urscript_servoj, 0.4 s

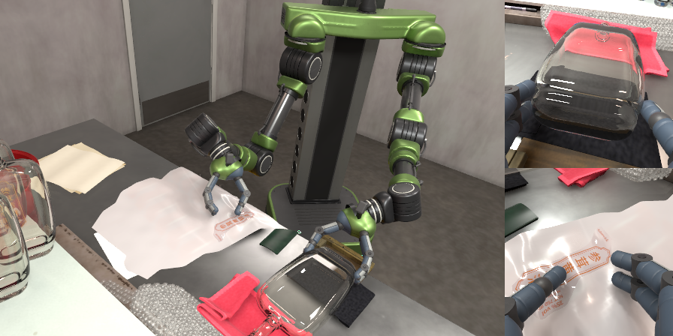R joints 45 31 104 67 -112 58, 613 -511 787, 82 -4 -56, 4 -99 13, 44, tips 0 -31 145, 12 30 147, -12 30 146. L joints -26 67 28 69 -61 28, 819 -287 806, 69 -63 -35, -67 -74 0, 103, tips 0 60 146, 12 -59 147, -12 -60 147. Torso joints 268. Camera 1350 -570 1403, -83 13 -55, 11 99 7
servoj([0.7865, 0.5441, 1.8144, 1.1728, -1.9473, 1.0195]) # right
rq_move(166) # right
set_thumb([0.000, -0.031, 0.145]) # right
set_index([0.012, 0.030, 0.147]) # right
set_middle([-0.012, 0.030, 0.146]) # right
servoj([-0.4600, 1.1668, 0.4827, 1.2120, -1.0604, 0.4905]) # left
rq_move(47) # left
set_thumb([0.000, 0.060, 0.146]) # left
set_index([0.012, -0.059, 0.147]) # left
set_middle([-0.012, -0.060, 0.147]) # left
set_torso([0.268])

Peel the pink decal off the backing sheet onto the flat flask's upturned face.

servoj([0.7881, 0.5258, 1.7988, 1.1661, -1.9392, 0.9839]) # right
set_thumb([0.000, -0.031, 0.146]) # right
servoj([-0.4611, 1.1724, 0.4694, 1.2146, -1.0548, 0.4841]) # left
rq_move(77) # left
set_thumb([0.000, 0.051, 0.147]) # left
set_index([0.012, -0.053, 0.148]) # left
set_middle([-0.012, -0.050, 0.148]) # left
